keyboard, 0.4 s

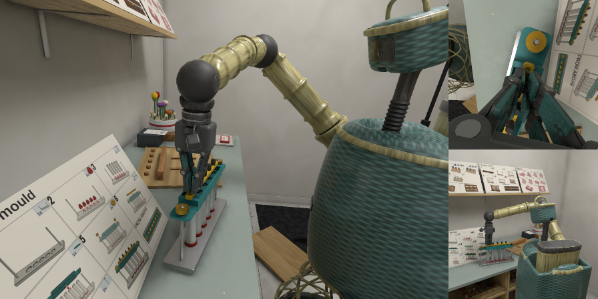R -51 277 511, 0 100 0, -97 0 25, 7. Base. Camera 474, 3 35 94, 100 -8 0

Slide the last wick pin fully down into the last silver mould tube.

> r1 s1 k1 z15
